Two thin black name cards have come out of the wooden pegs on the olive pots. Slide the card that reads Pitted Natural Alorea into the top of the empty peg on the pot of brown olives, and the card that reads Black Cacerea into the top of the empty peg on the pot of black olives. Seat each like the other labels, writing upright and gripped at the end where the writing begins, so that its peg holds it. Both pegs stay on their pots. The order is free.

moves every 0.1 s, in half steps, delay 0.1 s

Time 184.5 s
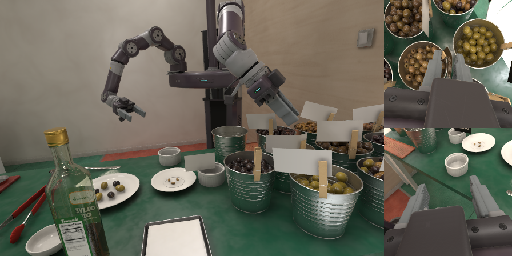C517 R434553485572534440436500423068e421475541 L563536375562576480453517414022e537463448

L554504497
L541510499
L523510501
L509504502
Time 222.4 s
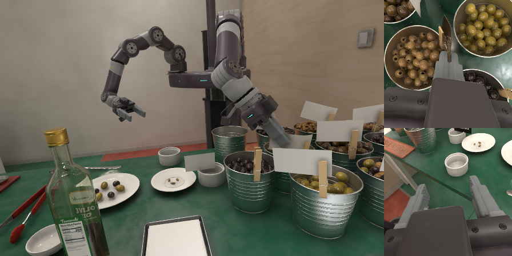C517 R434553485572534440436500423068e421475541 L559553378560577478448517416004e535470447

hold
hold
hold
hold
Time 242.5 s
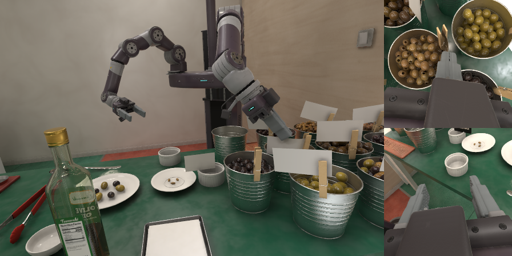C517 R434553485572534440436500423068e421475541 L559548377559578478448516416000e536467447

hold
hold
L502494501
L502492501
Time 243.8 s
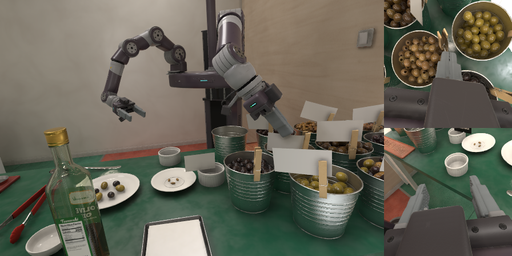C517 R434553485572534440436500423068e421475541 L559546375559579483450519416000e536470447

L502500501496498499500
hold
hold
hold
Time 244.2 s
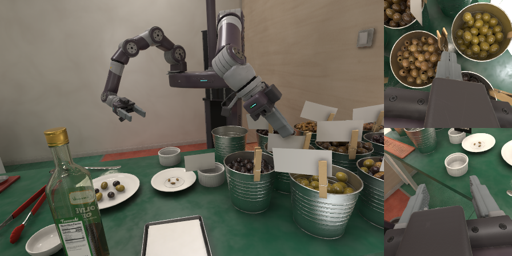C517 R434553485572534440436500423068e421475541 L559546375560578482451518415000e536470447

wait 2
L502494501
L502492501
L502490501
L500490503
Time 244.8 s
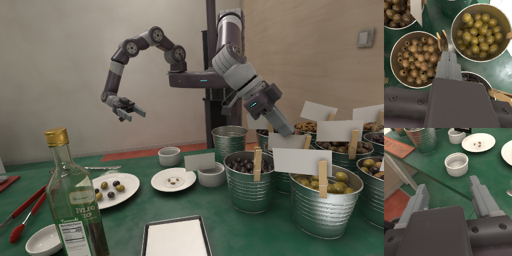C517 R434553485572534440436500423068e421475541 L559545375560578482451518415000e536470447

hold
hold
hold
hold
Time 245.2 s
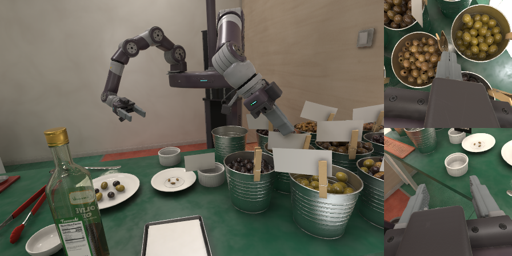C517 R434553485572534440436500423068e421475541 L559544375560578482451518415000e536469447

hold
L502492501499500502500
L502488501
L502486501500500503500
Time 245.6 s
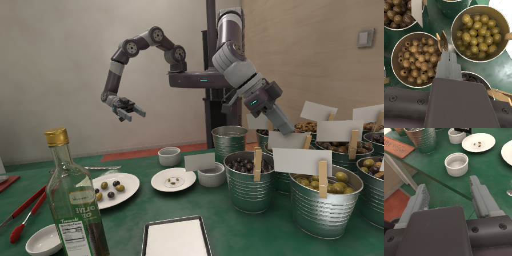C517 R434553485572534440436500423068e421475541 L559544375559578482451517415000e536469447

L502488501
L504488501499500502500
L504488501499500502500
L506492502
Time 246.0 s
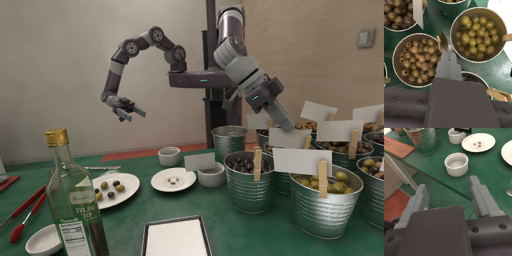C517 R434553485572534440436500423068e421475541 L559542374558579482450517415000e537467447

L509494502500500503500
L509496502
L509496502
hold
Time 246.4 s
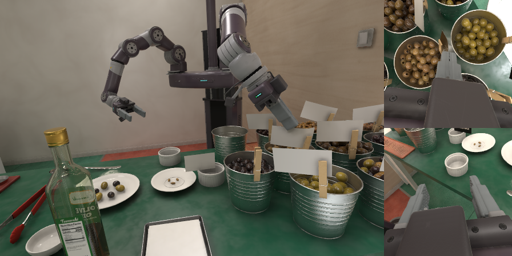C517 R434553485572534440436500423068e421475541 L561541374557580482450516415000e538466447

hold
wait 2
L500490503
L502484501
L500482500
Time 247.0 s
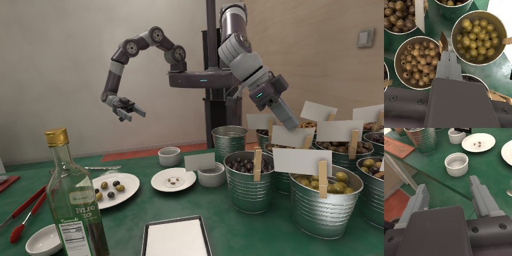C517 R434553485572534440436500423068e421475541 L561540374557580482450516415000e538465447

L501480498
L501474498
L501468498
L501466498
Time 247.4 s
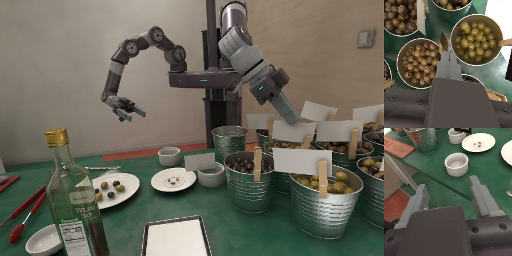C517 R434553485572534440436500423068e421475541 L561536374557580482450516415000e538464448

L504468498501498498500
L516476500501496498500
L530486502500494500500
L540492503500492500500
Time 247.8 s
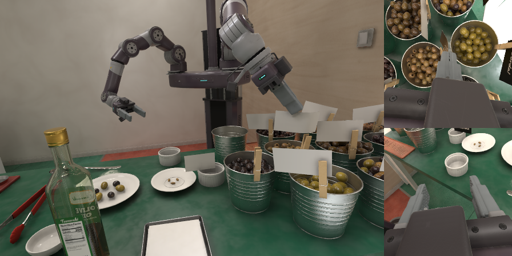C517 R434553485572534440436500423068e421475541 L563530373558580483451517414000e539463448

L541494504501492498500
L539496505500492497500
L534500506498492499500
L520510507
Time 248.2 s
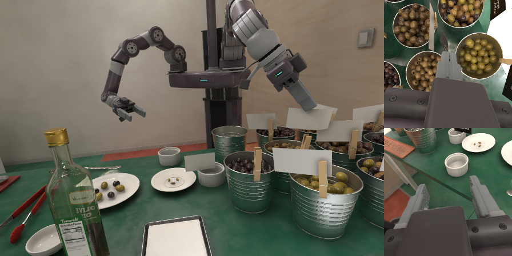C517 R434553485572534440436500423068e421475541 L571529373559580487457517412000e543464447

L506520508
L499526507
L498526506
L499526507
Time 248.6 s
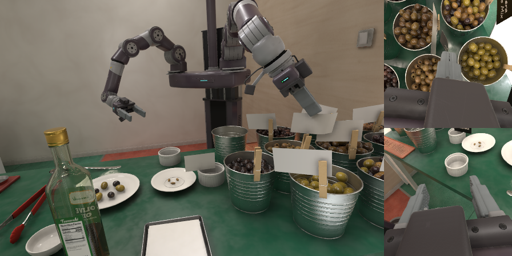C517 R434553485572534440436500423068e421475541 L574534374559579487458517411000e544465446

L499524507
L499520507
L498516506
L499512504
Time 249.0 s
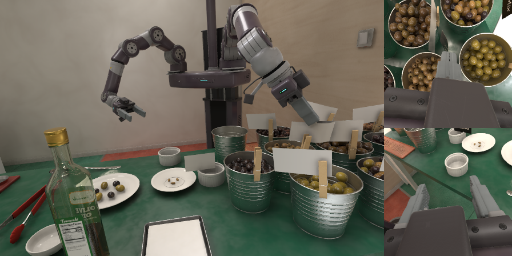C517 R434553485572534440436500423068e421475541 L574539375559579488458517411000e544467446

L499512504
L499512504
L499510504
L499504504
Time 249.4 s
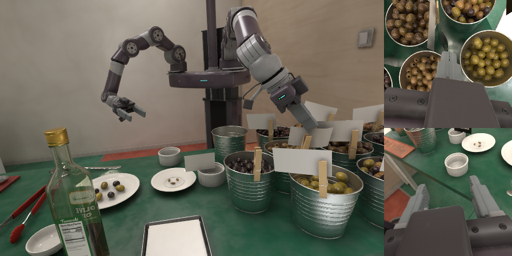C517 R434553485572534440436500423068e421475541 L573543375559579488458517411000e544469446

hold
hold
hold
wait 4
L499500504
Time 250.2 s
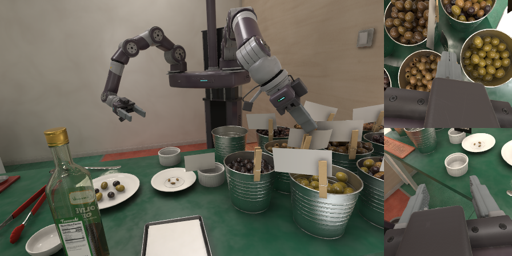C517 R434553485572534440436500423068e421475541 L573543375559579487458517411000e544469446

hold
L500502503
L500502503
hold
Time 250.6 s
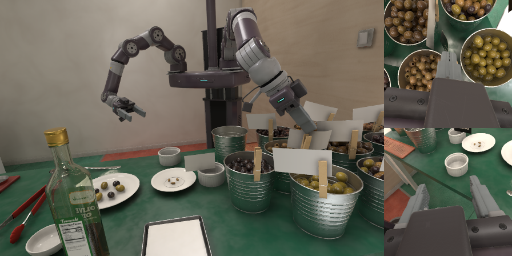C517 R434553485572534440436500423068e421475541 L573544375559579487458517411000e544470445

L499502504
hold
L500504503
hold
